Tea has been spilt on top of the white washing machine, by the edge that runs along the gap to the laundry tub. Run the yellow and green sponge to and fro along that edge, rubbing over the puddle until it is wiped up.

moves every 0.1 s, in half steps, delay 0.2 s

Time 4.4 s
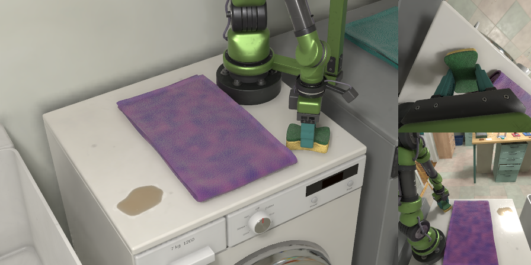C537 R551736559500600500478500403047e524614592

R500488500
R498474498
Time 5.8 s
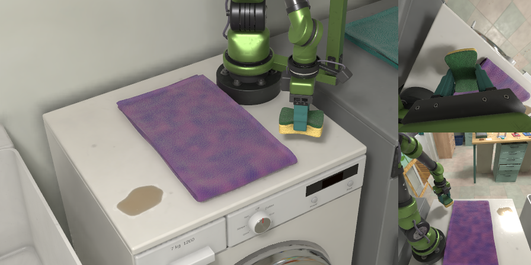C537 R544722556500600500479500402047e521610607

R405492475500482500500
R397494473498478502500
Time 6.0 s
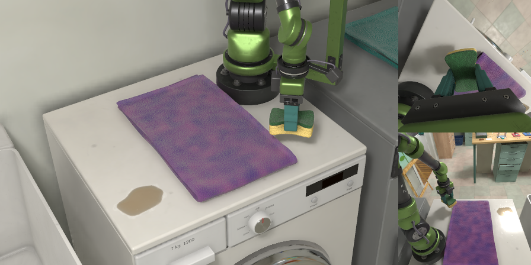C537 R536721554501600500484500401047e520609608

R393498473498474502500
R393500473500472500500
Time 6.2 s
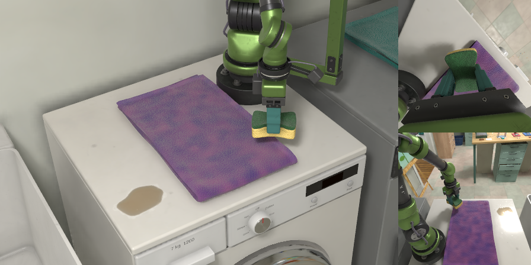C537 R525720551500600500492500400047e518610608

R393500475500472500500
R393500475500472502500
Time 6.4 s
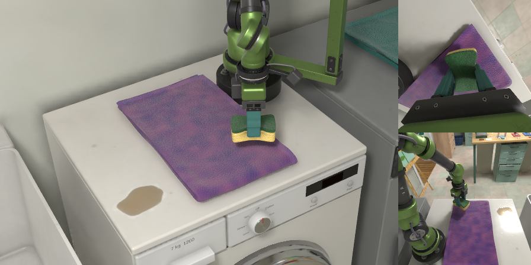C537 R513720548501600500502500400047e516610606

R393500475500470502500
R392500478500470500500
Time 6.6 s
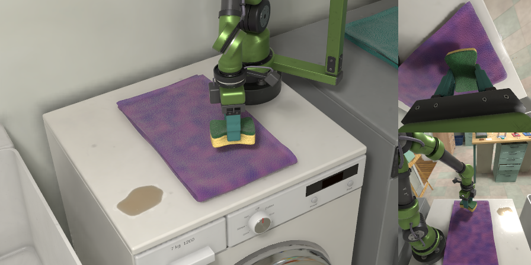C537 R501720546500600500512500401047e512611603

R392500478500470500500
R392502478500472502500
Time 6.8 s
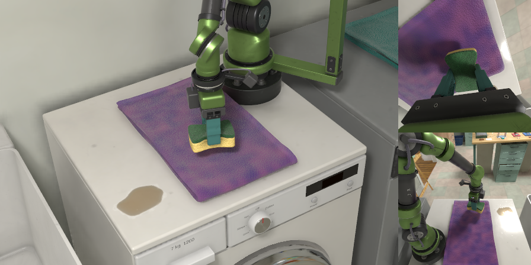C537 R489720543501600500523500403047e507613600

R392508478498474502500
R394516479498476500500e436530475
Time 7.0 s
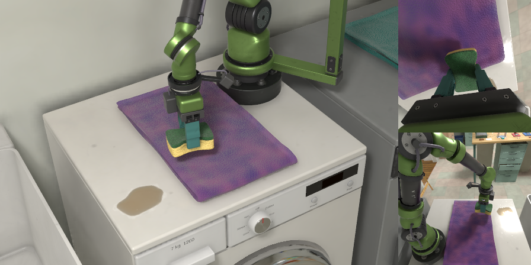C537 R477720541500600501533500406047e502615597

R398528481500480500500
R404542482500482500500
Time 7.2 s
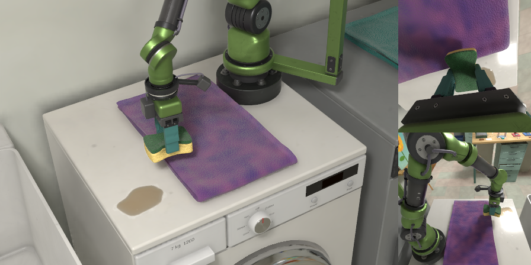C537 R466722539500600500542500409047e495618594

R423558487
R444564490498496502500
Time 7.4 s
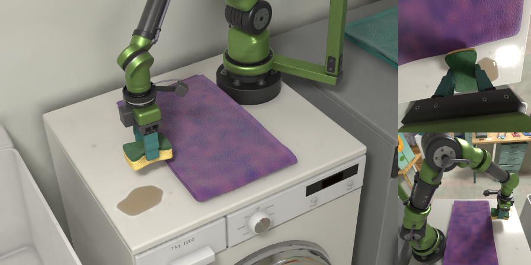C537 R455726537501600500548500412047e487623590

R471552492
R488534498
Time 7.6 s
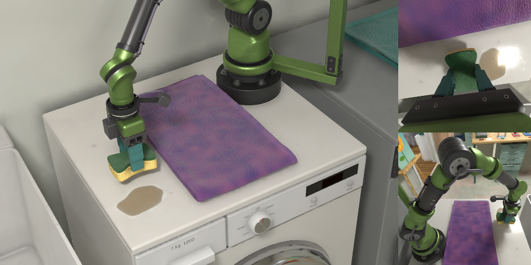C537 R449733536501600500549500413047e482628587

R498518498
R500510500
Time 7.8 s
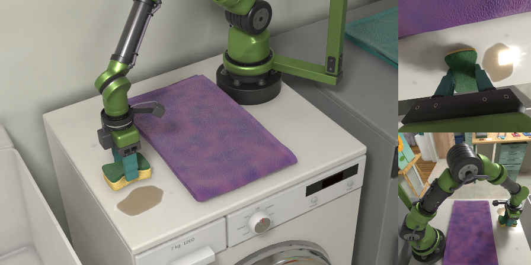C537 R447737535500600500550500413047e480630586

hold
hold
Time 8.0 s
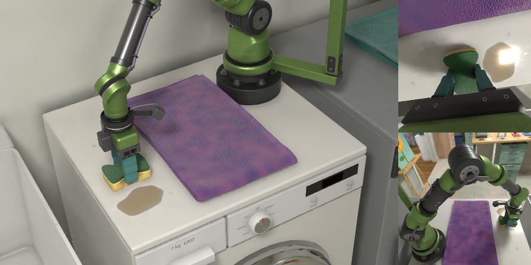C537 R447737535500600500549500413047e480630585

R506506489
R515504476
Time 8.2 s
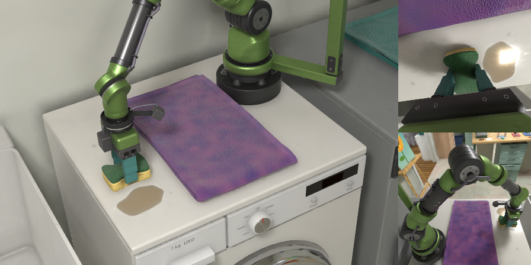C537 R447737535500600500549500413047e480630585

R526504454
R539504434
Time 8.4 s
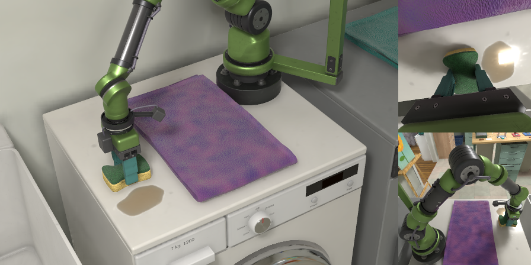C537 R448737533500600500549500413047e480631584

R549504420
R552504416
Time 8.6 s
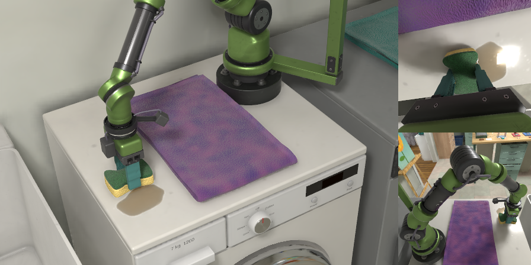C537 R451738526500600500549500413047e482633580

R549504418
R541504423
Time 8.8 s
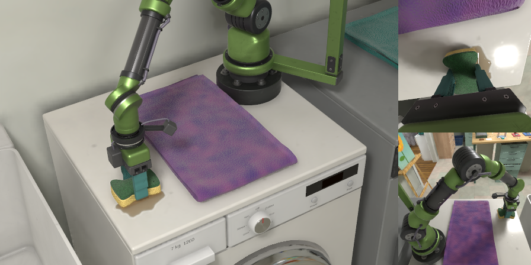C537 R456737518500600500549500413047e484635575

R529504439
R514504459
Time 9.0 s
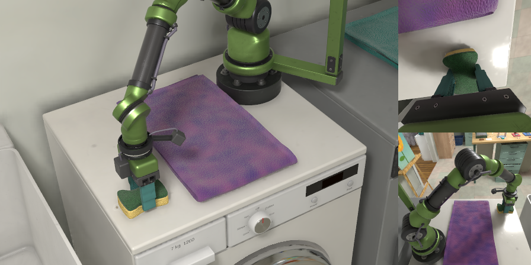C537 R460737510499600500549501413047e486639570

R494504489
R476504516
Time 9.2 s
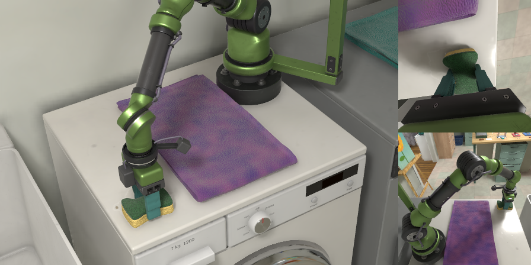C537 R461737505500600500549500413047e486641568

R460504546
R450504572
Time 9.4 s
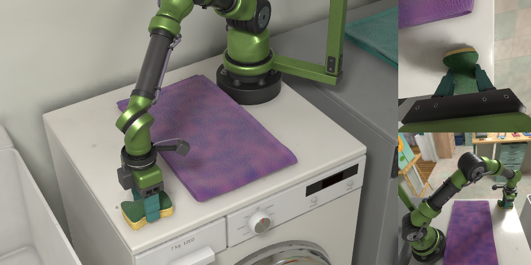C537 R459737506500600500550500413047e485641569

R448504584e471474549
R454506584502500500500
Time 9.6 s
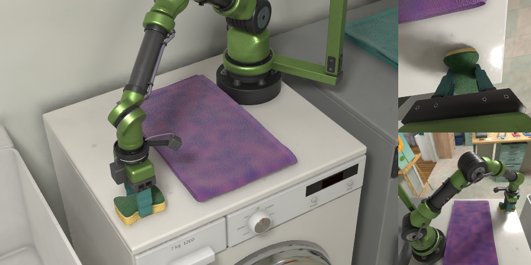C537 R454737513500600499550499413047e483639573

R465504568
R478504546
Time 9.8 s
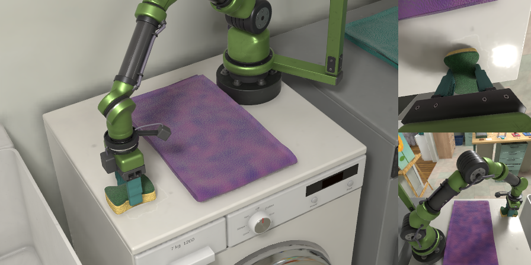C537 R448738522500600499550499413047e480636578

R496504513
R514504482
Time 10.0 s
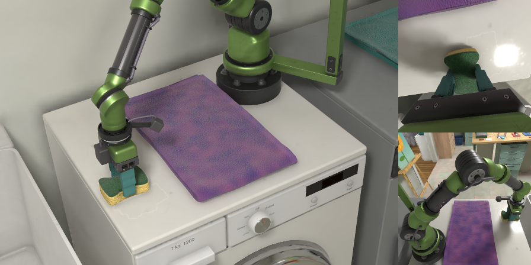C537 R446737526500600499550499413047e479634581

R533504451
R548504426
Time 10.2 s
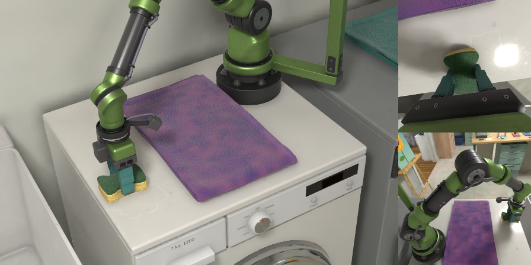C537 R446737525500600500550500413047e479635580

R554504415
R557504419
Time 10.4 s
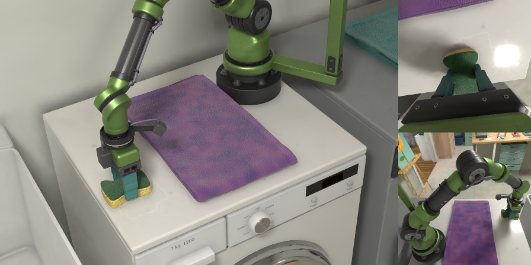C537 R451737518500600500550500413047e481637575

R554504440
R545504465
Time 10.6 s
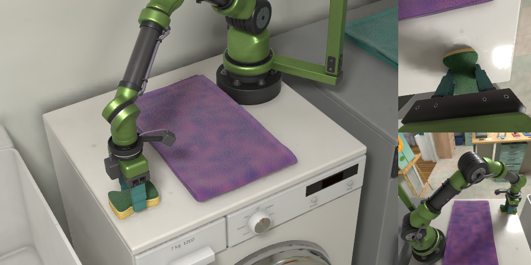C537 R456737509500600500549501413047e484641570

R535504505
R526504541
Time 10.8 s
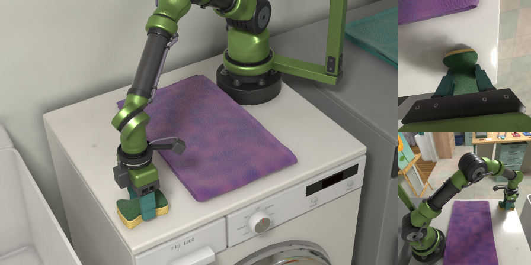C537 R460737505499600500549501413047e486642568

R507506572
R485506589
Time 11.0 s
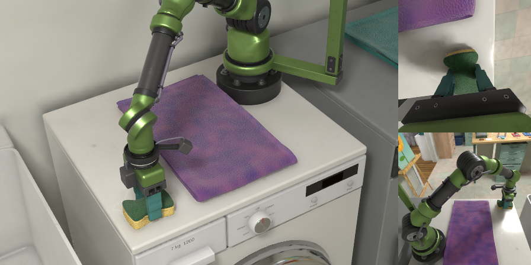C537 R463737509499600500550500413047e487638570

R467504594
R458504589
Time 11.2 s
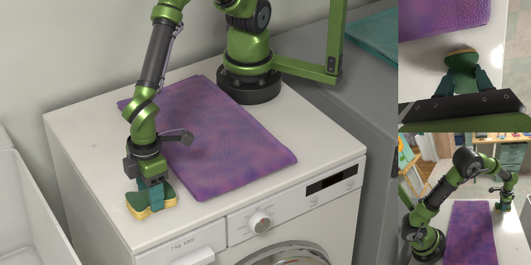C537 R461738517500600499550500413047e486634575

R464504570
R478504546
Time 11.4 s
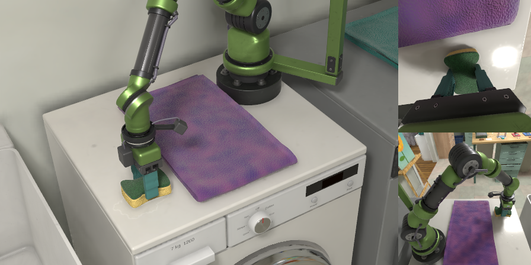C537 R457737526500600499550499413047e484631580

R498504512
R515504482e499508490
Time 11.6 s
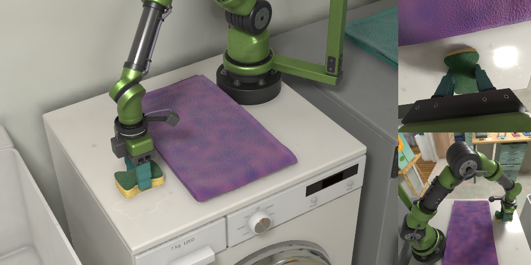C537 R454737531500600499550499413047e483629583

R533504449
R548504424
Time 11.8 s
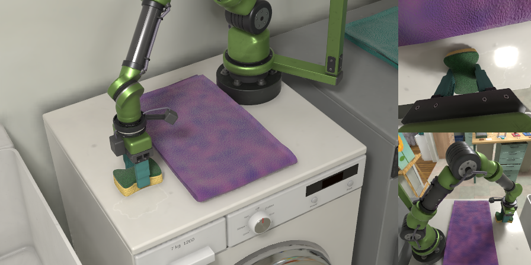C537 R455737530500600500550500413047e483630582

R552504414
R548504416
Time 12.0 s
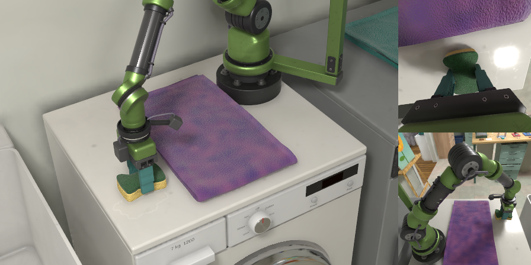C537 R459737522500600500549500413047e485632578

R534504430
R519504449
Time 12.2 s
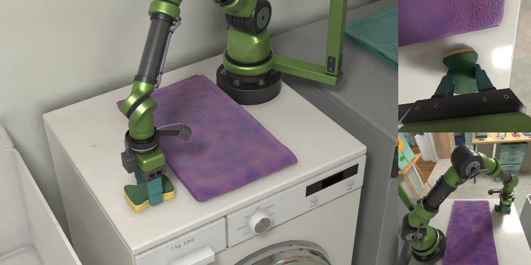C537 R464737513500600500550501413047e487636573

R501504478
R488504504
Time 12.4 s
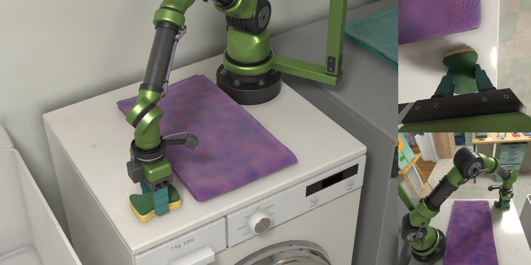C537 R465738508500600501549501413047e487639569

R474504528
R461504548
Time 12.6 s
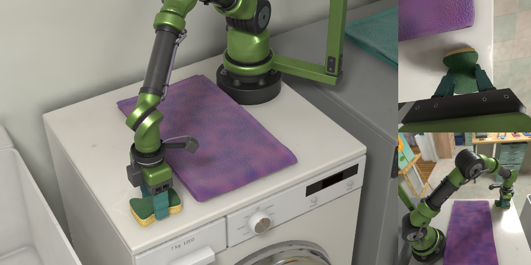C537 R464738507500600500550500413047e487639569

R457504563
R454504575
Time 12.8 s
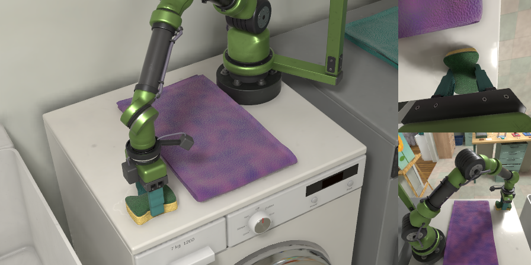C537 R460737512500600500550500413047e485637572

R455504581
R457504581
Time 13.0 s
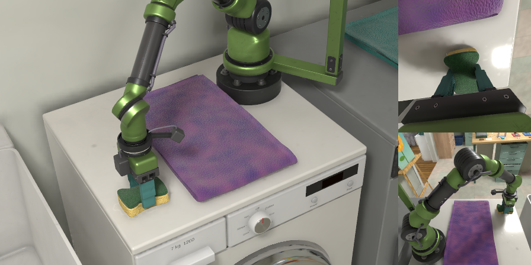C537 R455737519500600499550499413047e483635577

R462504572
R467504563
